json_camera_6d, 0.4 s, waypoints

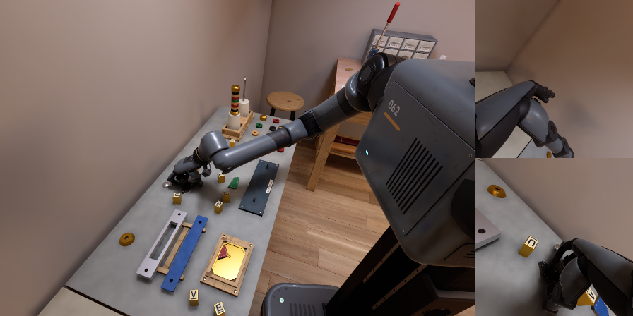R -183 99 873, -3 75 66, -98 -14 11, 25, tips 17 18 108, 27 75 109, 6 44 74, -13 40 67. L -122 156 163, -42 -47 77, 89 -40 24, 96, tips 17 13 122, 29 -106 123, 6 -107 125, -18 -107 121. Base. Camera 1519, 5 -76 -65
{"right": {"position": [-0.183, 0.099, 0.873], "rotation": [-0.170, 0.646, -0.744, -0.985, -0.137, 0.107], "gripper": 0.025, "thumb": [0.017, 0.018, 0.108], "index": [0.027, 0.075, 0.109], "middle": [0.006, 0.044, 0.074], "ring": [-0.013, 0.040, 0.067]}, "left": {"position": [-0.122, 0.156, 0.163], "rotation": [-0.195, -0.785, -0.588, 0.887, -0.397, 0.237], "gripper": 0.096, "thumb": [0.017, 0.013, 0.122], "index": [0.029, -0.106, 0.123], "middle": [0.006, -0.107, 0.125], "ring": [-0.018, -0.107, 0.121]}, "base": [0.000, 0.000, 0.000]}

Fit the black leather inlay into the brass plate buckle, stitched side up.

{"right": {"position": [-0.184, 0.107, 0.880], "rotation": [-0.171, 0.645, -0.745, -0.985, -0.137, 0.108], "gripper": 0.025, "thumb": [0.017, 0.018, 0.108], "index": [0.026, 0.075, 0.109], "middle": [0.006, 0.044, 0.074], "ring": [-0.013, 0.040, 0.066]}, "left": {"position": [-0.122, 0.157, 0.163], "rotation": [-0.195, -0.785, -0.588, 0.887, -0.397, 0.237], "gripper": 0.096, "thumb": [0.017, 0.013, 0.122], "index": [0.029, -0.106, 0.124], "middle": [0.006, -0.107, 0.125], "ring": [-0.018, -0.107, 0.121]}, "base": [0.000, 0.000, -0.001]}
